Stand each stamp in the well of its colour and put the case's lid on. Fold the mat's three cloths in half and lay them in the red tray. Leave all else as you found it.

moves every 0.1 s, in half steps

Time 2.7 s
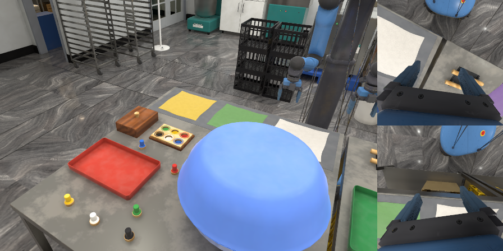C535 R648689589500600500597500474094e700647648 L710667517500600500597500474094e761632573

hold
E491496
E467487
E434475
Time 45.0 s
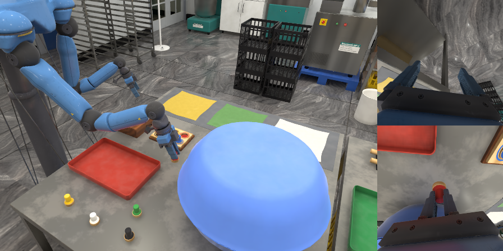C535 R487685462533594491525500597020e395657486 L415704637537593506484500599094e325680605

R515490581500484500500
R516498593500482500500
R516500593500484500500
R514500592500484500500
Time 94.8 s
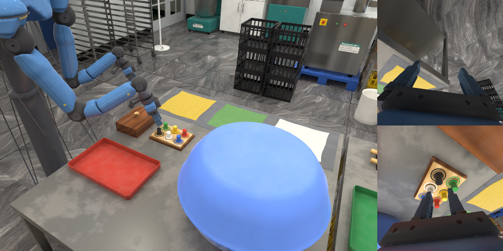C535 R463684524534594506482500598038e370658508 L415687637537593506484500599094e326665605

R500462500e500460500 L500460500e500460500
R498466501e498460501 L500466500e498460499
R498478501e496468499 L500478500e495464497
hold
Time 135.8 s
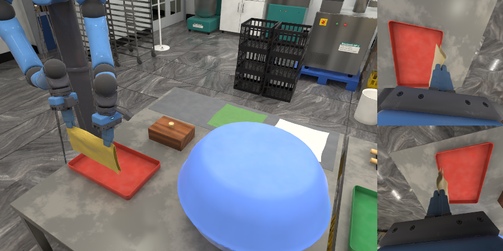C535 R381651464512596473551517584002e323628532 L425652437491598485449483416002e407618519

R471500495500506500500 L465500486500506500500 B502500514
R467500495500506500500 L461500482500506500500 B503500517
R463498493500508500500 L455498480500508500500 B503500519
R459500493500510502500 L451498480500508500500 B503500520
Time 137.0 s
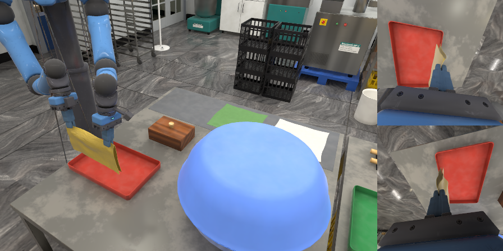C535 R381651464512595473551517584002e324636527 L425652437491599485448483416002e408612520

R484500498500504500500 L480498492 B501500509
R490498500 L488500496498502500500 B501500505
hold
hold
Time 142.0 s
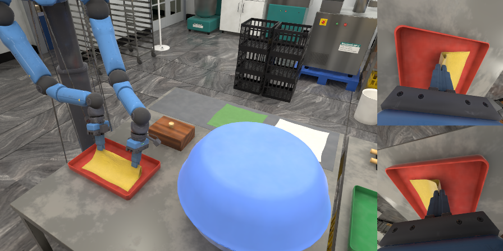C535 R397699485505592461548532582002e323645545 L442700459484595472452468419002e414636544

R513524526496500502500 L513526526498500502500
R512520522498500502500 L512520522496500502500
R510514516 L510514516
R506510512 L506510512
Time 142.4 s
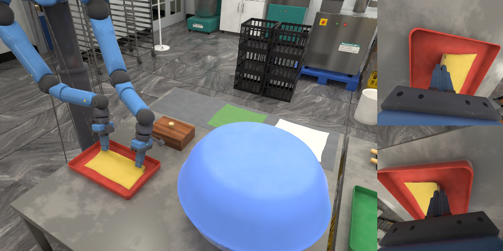C535 R400704490505591460548534581002e325644547 L445704463483594471452466419002e414638549

R502506506 L502506506
hold
hold
L500498500
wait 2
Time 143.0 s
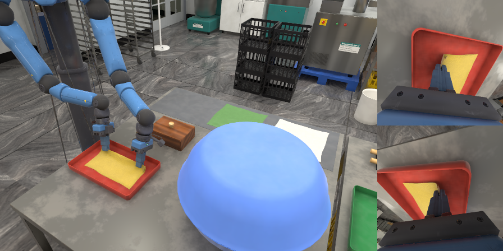C535 R400704490505591460548533581002e325644547 L445705464483594471452466419002e414639549

hold
R498498500498500502500 L502498500
hold
R500500502
hold
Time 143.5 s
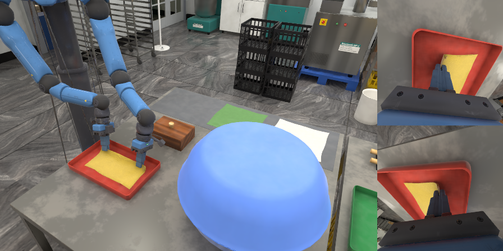C535 R400704490504591459547535581002e325644547 L445705464483594471452466419002e414638549

hold
R500500500500502500510 L500498500500500500510
R498500500500500500508 L500500500500500500508
L500500500
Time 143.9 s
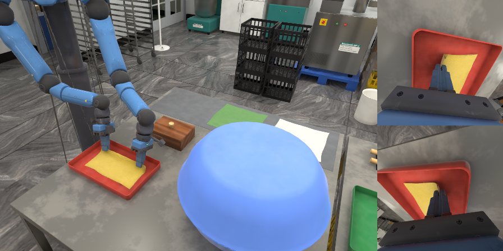C535 R400704490504591459548534581002e325644547 L445705464483594471452466419002e414638549

hold
hold
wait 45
R500498500500500500512 L498500500500500500512
hold
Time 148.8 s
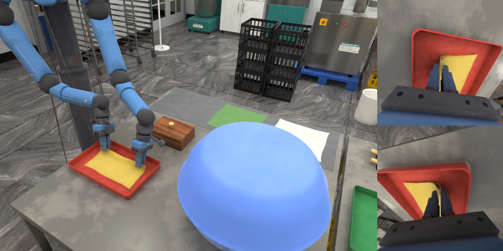C535 R400704490504591459547535581010e325644547 L445705464483594471452466419010e414638549

hold
hold
hold
hold
hold
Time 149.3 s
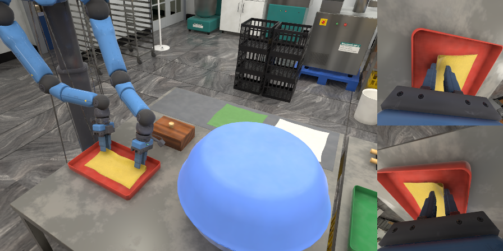C535 R400704490504591459547535581022e325644547 L445705464483594471452466419022e414638549

R502496504 L502494504
R506490510 L506488510
R508478516 L510478516
R510468520500500500504 L510468520500500500504
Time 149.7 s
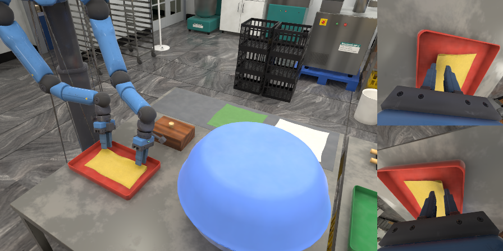C535 R401702492504591459547534581022e325644548 L446702466483594471452466419022e414640551

R510458520502500498500 L510458520
R510450516502500498510 L510450516502500500510
R506442508506500496500 L504442508506500496500
R500434500510502494508 L500436500510500494508
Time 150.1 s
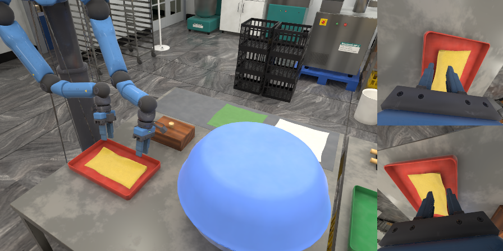C535 R403689496506592462548530582039e326644548 L448689469485595473451469418039e414641552

R492432488512500494500 L492432490512500494500
R488434478512500494500 L488432480512500494500
R490452482508500496500 L488450480510500494500
R494478492
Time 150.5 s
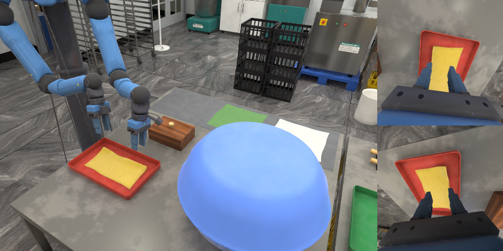C535 R401677492510594469549523584040e326643545 L446677465489598481450478416040e414636546

L500496500
hold
hold
hold
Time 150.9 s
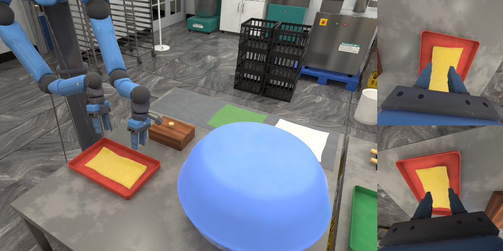C535 R401677492510594469549523584040e326643545 L446677466489598481451478416040e414636545

hold
R500500498 L498502498
hold
hold
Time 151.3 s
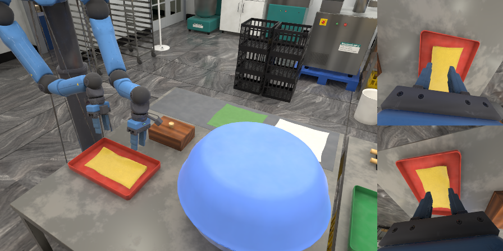C535 R401677492510594469549523584040e326643545 L446678465489598481450478416040e414636545

R498500500 L498498502
R484500492502494498500 L486498502500494500500
R466500479502486498505 L470500501502486500505
R449498467502480500500 L452500503502480500500
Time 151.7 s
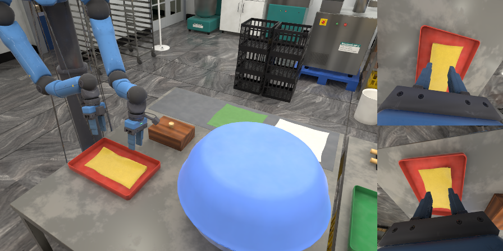C535 R396677489512595470543522588040e323644544 L442678466490598481457478413041e412637546

R435498459502476500508 L440498505502476500508
R425498452504470500500 L432498507504470500500
R421500448504466500504 L426500506504466500504
R419500446504466500500 L426500506504466500500
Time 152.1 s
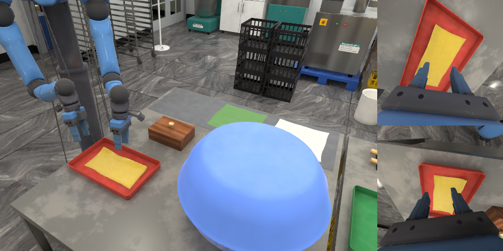C535 R382677479518595476525519595052e313648541 L428677467494598481475480405052e404642550

R417500446504466500504 L426498504504466500504
R417498448502466500500 L424500504504466500500
R417498448502466500504 L424500506504468500504
R417500448504468500500 L426498506504468500500
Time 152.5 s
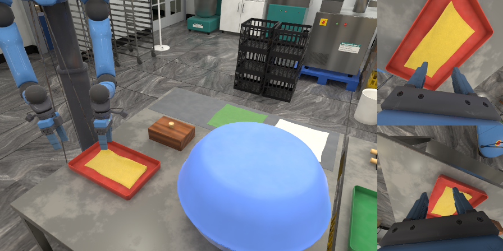C535 R363677468524596484499517599060e305649537 L411677468499599483500483401060e396645552

R421500450504468500500 L430498507504468500500
R431498457502472500500 L438500507504472500500
R443498463502478500504 L448500505502476500504
R459500473502482500500 L462500503502482500500
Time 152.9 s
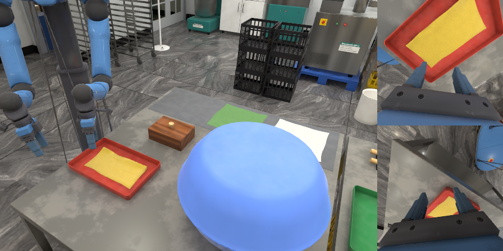C535 R346677457527596492477514596064e300648530 L396677469504599486524485404064e389646553

R472500483500488500500 L474500501502488500500
R486498492500494500500 L486498502
R496498498
hold
